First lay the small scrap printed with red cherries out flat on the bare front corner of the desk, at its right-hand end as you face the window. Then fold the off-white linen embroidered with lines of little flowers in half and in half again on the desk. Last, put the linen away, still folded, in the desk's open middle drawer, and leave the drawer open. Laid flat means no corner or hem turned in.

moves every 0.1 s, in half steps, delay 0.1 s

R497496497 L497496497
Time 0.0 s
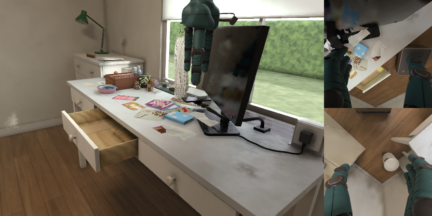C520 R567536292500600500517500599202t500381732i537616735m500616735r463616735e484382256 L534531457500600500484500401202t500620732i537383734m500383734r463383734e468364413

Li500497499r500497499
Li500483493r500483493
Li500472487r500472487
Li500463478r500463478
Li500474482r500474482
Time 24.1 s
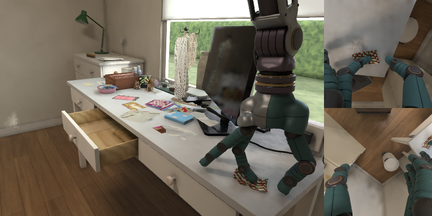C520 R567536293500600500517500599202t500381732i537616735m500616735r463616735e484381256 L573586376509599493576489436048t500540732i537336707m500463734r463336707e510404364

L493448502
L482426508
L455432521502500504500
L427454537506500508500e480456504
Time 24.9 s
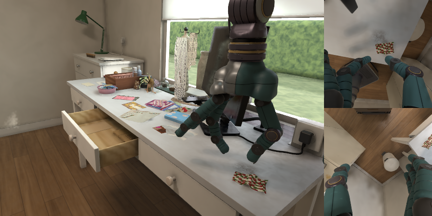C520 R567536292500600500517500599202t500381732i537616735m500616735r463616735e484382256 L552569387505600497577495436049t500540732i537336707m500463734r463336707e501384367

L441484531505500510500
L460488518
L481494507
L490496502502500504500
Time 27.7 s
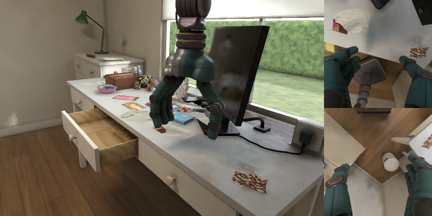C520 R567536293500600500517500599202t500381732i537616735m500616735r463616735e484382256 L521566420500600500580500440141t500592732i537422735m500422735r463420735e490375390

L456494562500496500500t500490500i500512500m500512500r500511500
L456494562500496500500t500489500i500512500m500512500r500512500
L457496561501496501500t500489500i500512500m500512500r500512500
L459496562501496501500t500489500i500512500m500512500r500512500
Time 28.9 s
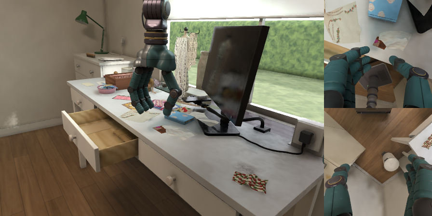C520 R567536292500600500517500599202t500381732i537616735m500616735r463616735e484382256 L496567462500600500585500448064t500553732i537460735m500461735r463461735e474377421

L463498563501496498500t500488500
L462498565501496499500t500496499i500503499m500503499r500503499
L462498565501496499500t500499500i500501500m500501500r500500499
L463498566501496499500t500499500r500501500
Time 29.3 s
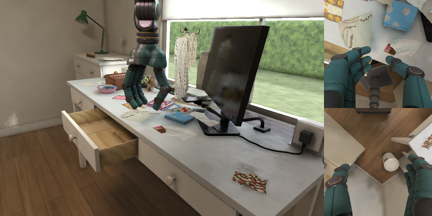C520 R567536293500600500517500599202t500381732i537616735m500616735r463616735e484382256 L488567476500600500587500450051t500543732i537464734m500464734r463464734e468380429

L462498565501496501500t500493499i500502500m500502500r500502500
L463498566501496501500t500497500i500499500m500499500r500499500
L463498563501496498500t500497500i500501500m500501500r500501500
L462498565501496499500t500500501i500499500m500499500r500498500
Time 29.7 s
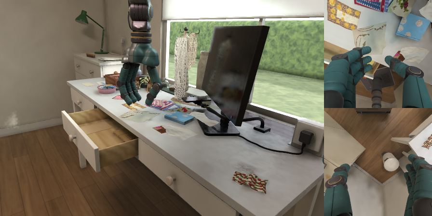C520 R567536293500600500517500599202t500381732i537616735m500616735r463616735e484382256 L481568490499600499588500453047t500539731i537464734m500464734r463464734e464384436

L465496557501496499500
L476496543
L484496524503498500500
L492498509
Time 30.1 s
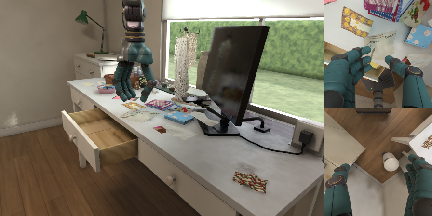C520 R567536293500600500517500599202t500381732i537616735m500616735r463616735e484382256 L474568501500600499589499455048t500540732i537464735m500464734r463463734e459387442

L497496500
hold
hold
L499508501
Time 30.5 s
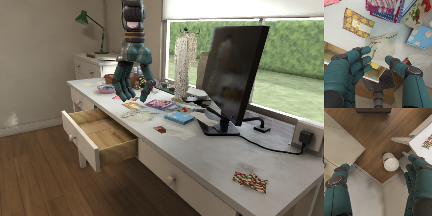C520 R567536293500600500517500599202t500381732i537616735m500616735r463616735e485382256 L474568502500600500589500455048t500540732i537464735m500464734r463463734e459388442

L500522503
L503546505501498499500
L506560508
L503558508501498499500
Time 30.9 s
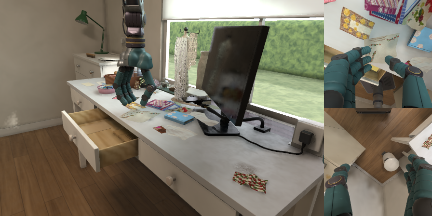C520 R567536292500600500517500599202t500381732i537616735m500616735r463616735e485382256 L475576503500600500590500456048t500540732i537464735m500464734r463463734e460393444

L502544504
L500530500
L499522499501500499500
L496518499
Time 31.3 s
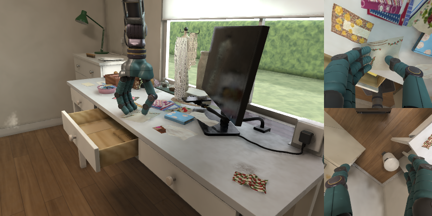C520 R567536293500600500517500599202t500381732i537616735m500616735r463616735e484382256 L476586504500600499590500456048t500540732i537464735m500464734r463463734e461402447

L497514500
L497510497
L499510499i500499501
hold
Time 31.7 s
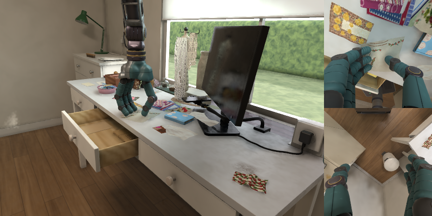C520 R567536292500600500517500599202t500381732i537616735m500616735r463616735e485382256 L476587504501600500590499456047t500539732i537464734m500464734r463463734e461404448

Lt500501500m500499501
L497510497t500497500i500501501m500502501r500502501
Lt500495500i500504501m500504501r500504501
Lm500504500r500504500
Lt500495500i500505500m500505500r500505500
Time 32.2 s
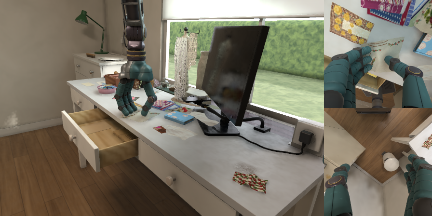C520 R567536292500600500517500599202t500381732i537616735m500616735r463616735e485382256 L475587504500600500590500457044t500538732i537466734m500465735r463465735e461404448

Lt500495500i500505500m500505500r500505500
Li500505500m500505500r500505500
Lt500496500i500504500m500504500r500505500
Lt500496500i500504500m500504500r500504500
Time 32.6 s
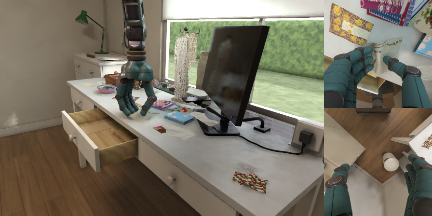C520 R567536292500600500517500599202t500381732i537616735m500616735r463616735e485382256 L476587504500600500590500456033t500532732i537471734m500471734r463471734e461404448

Lt500496500i500504500m500504500r500504500
Lt500496501i500504501m500504501r500504501
Li500503501m500503501r500504501
Lt500496501i500504501m500504501r500504501
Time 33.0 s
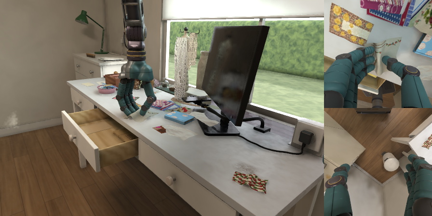C520 R567536292500600500517500599202t500381732i537616735m500616735r463616735e485382256 L476587505501600500590499456024t500528731i537476734m500476734r463476734e461404448

Lt500495500i500505500m500505500r500505500
Lt500495500i500505500m500505500r500505500
Lt500495500i500505500m500505500r500505500
Lt500501500i500504500m500504500r500505500
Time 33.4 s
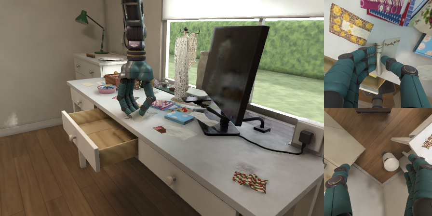C520 R567536292500600500517500599202t500381732i537616735m500616735r463616735e485382256 L476587504501600500590499456014t500524732i537482734m500482734r463482734e461404448

Li500504500m500504500r500505500
Li500504500m500504500r500504500
Li500504501m500504501r500504501
Li500503501m500504501r500504501
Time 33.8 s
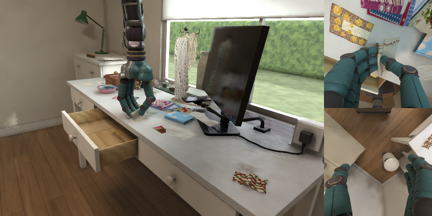C520 R567536292500600500517500599202t500381732i537616735m500616735r463616735e485382256 L476587505501600500590499456008t500523731i537487734m500487734r463488734e461405448

L498506493500498497500i500504501m500504501r500504501
L498498493498492490500i500504500m500505500r500505500
L501486493496486483500i500499500m500499500r500500499
L503470497496480475500t500495499i500501499m500501499r500501499
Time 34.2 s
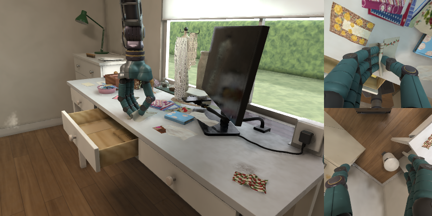C520 R567537293500600500517500599202t500381732i537616735m500616735r463616735e485382256 L476587504503600500591497459003t500524731i537493735m500493735r463494734e458403450

L504458498494476471500t500492498i500503499m500503499r500502499
L507456498494476468500t500491497m500504498r500504499
L514464496494476468500i500503499
L521470494494478468500i500502499m500505498
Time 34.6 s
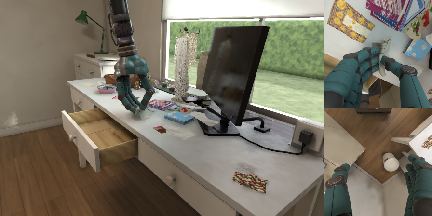C520 R567536292500600500517500599202t500381732i537616735m500616735r463616735e485382256 L478581504521598499594479474000t500521731i537495734m500493734r463496733e440396457

L525472496494478468500
L528474495494476468500e390518534
R497496497 L528474495495476466500e397522529
L528474493494476465500e401532527
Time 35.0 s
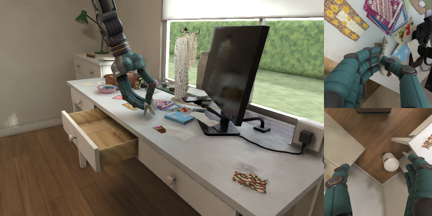C520 R567536293500600500517500599202t500381732i537616735m500616735r463616735e485382256 L484576503541591501591460491000t500520730i537496733m500492734r463498733e418396464

L524480491494478468500e405540526
L511494494497482473500e409552524
R498498499 L497510495499488480500e421558521
L481522497498494487500e443554516
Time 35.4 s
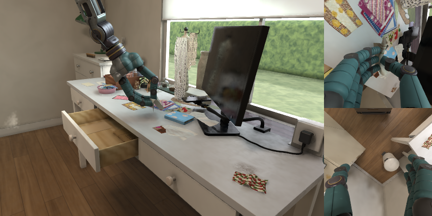C520 R567536292500600500517500599202t500381732i537616735m500616735r463616735e485382256 L489573502557582506582443506000t500520730i537496733m500492734r463498733e400401468

L470528495
L463524494
L457520494
L458516493
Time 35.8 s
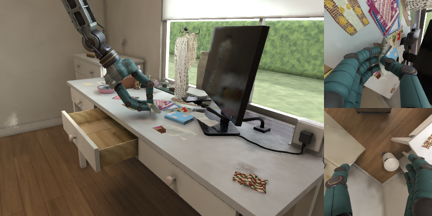C520 R567536293500600500517500599202t500381732i537616735m500616735r463616735e485382256 L484579501561579506579439509000t500520730i537496733m500492734r463498733e390409470

L458514493
L460510494
L464508495
L470508495
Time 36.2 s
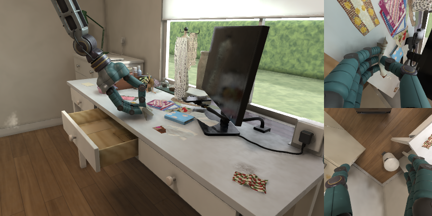C520 R567536292500600500517500599202t500381732i537616735m500616735r463616735e485382256 L476583500561579507578438508000t500520730i537496733m500492734r463498733e385412471

L478506494
hold
hold
hold
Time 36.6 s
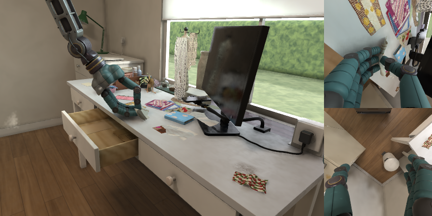C520 R567536292500600500517500599202t500381732i537616735m500616735r463616735e485382256 L471585500561579506578438509000t500520730i537496733m500492734r463498733e382413471

hold
L497494497
L494492498t500497499i500497501m500501499r500496501
L494490498t500507500i500484502m500488500r500483502
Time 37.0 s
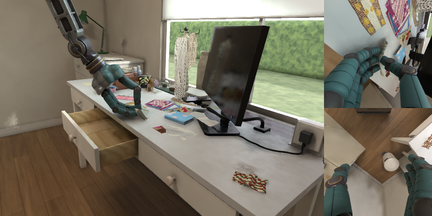C520 R567537292500600500517500599202t500381732i537616735m500616735r463616735e485382256 L471584500561579506578438509000t500520730i537496733m500492734r463498733e383412471

L494488498t500517501i500471502m500484499r500478501
L494486498t500519502i500478500m500476500r500472501
L487484497i500481500m500480500
L481482497m500487501r500487500
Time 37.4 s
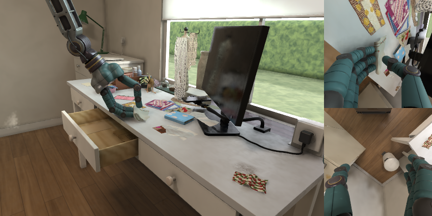C520 R567536292500600500517500599202t500381732i537616735m500616735r463616735e485382256 L470583499561579507578439509028t500533731i537473734m500477734r463476734e382410470

L476478497m500494501r500495500
L477476496500504503500
L486480495502514510500
L498484499503524518500
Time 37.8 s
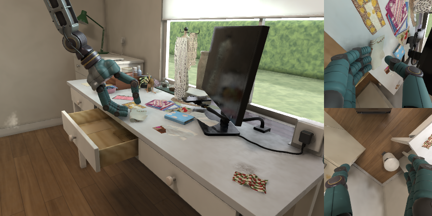C520 R567536292500600500517500599202t500381732i537616735m500616735r463616735e485382256 L466578499560580506580440507047t500539732i537463734m500464735r463464734e384404468

L504486501503530524500
L506484502503530524500
R497496497 L506482502504530525500
L506482500504530525500
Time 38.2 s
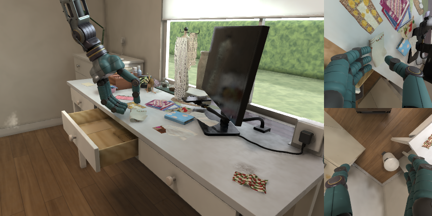C520 R567537293500600500517500599202t500381732i537616735m500616735r463616735e485382256 L466577499550587498586450491047t500539732i537463734m500464735r463464734e401397467

R497496497 L507482501503530527500
L507484501503530527500
L511486502506530524500
L510486501506532521500
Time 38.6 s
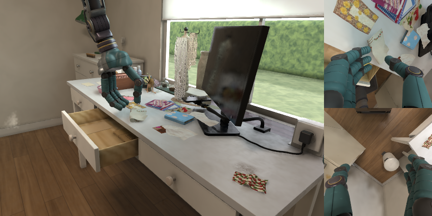C520 R567537292500600500517500599202t500381732i537616735m500616735r463616735e485382256 L467574499533594491589465470047t500539732i537463734m500464735r463464734e423391461

L507488501508534515500
L507490501509534511500
L506492500509536508500
L507490498507536507500
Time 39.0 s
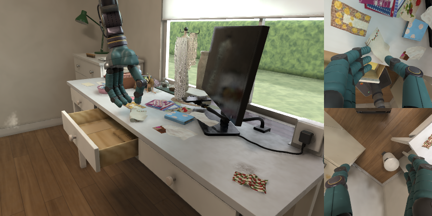C520 R567537293500600500517500599202t500381732i537616735m500616735r463616735e485382256 L468572500521597489582477448047t500539732i537463734m500464735r463464734e435390456

L507492498507534507500
L508492499507534507500
R497496497 L506492500508536507500
L507492498509536505500
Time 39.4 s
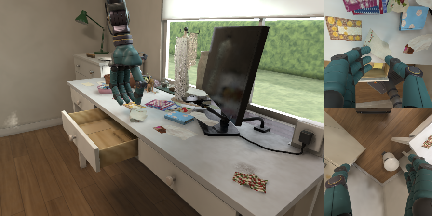C520 R567537292500600500517500599202t500381732i537616735m500616735r463616735e485382256 L470571500513599490566484427047t500539732i537463734m500464735r463464734e440389454

L508492497509534505500
L507492498508534507500
L507492498507534507500
L506492500507534507500
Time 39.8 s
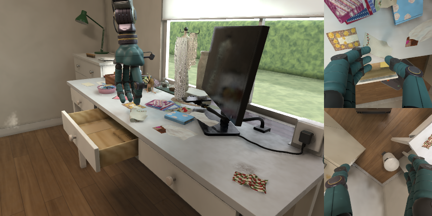C520 R567536292500600500517500599202t500381732i537616735m500616735r463616735e485382256 L472570500506600494542492410047t500539732i537463734m500464735r463464734e446388450

L507492498509536505500
L505492497509534505500
L504494496506528505500
L501496499504520504500
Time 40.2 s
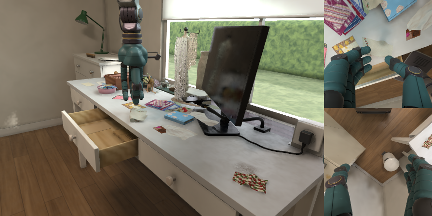C520 R567536292500600500517500599202t500381732i537616735m500616735r463616735e485382256 L473570500502600498520498402047t500539732i537463734m500464735r463464734e449386448

L501496499501510501500
R497496500
L497496497500500500500
hold
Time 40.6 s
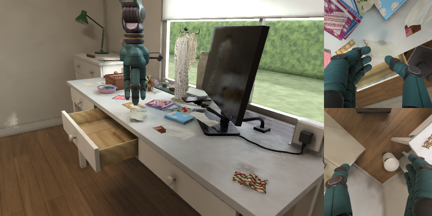C520 R567536293500600500517500599202t500381732i537616735m500616735r463616735e485382256 L474569500500600500511500401047t500539732i537463734m500464735r463464734e450386447

L497498497
L500506500500500500500
L501520501500502500500
L506540502500506500500
L510554504500506500500
